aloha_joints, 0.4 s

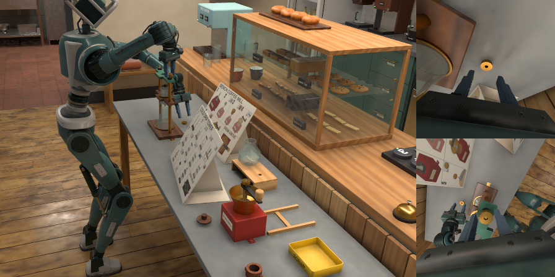R joints 126 29 -113 108 119 -77 126, 405 -91 343, 1 1 -100, -83 -55 -1, 38. L joints 75 23 -104 74 -88 47 -27, 532 47 56, 11 -36 -93, 97 25 1, 50. Torso joints 431. Base. Camera -238 -2161 982, 35 84 -42, 93 -37 3
[1.312, 0.408, -1.816, 1.290, -1.538, 0.815, -0.477, 0.46, 2.196, 0.506, -1.970, 1.877, 2.069, -1.352, 2.191, 0.35, 0.431, 0.000, 0.000, 0.000]

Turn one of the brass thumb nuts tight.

[1.312, 0.409, -1.816, 1.291, -1.538, 0.814, -0.478, 0.46, 2.108, 0.529, -1.867, 1.874, 2.007, -1.431, 1.364, 0.35, 0.431, 0.000, 0.000, 0.000]
